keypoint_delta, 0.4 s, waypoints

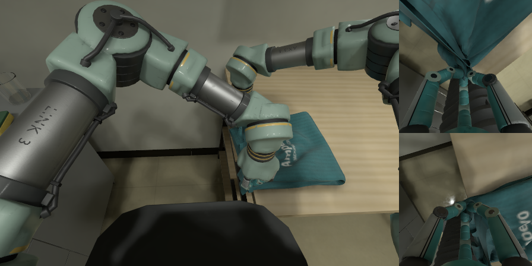R 136 496 473, 9 99 14, 74 2 -67, 3, tips 0 -6 147, 5 9 147, -11 5 146. L 148 496 236, 11 99 0, 97 -10 -21, 1, tips 0 5 147, 10 -7 141, -5 -8 148. Base. Head -3 50. Camera 537, 0 77 64, 100 0 0

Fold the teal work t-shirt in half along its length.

R478507501506500531568487470t500534474i464474461m537480465 L479507498573480493497506508t500467473i473517477m539527458 B500500500 E501500
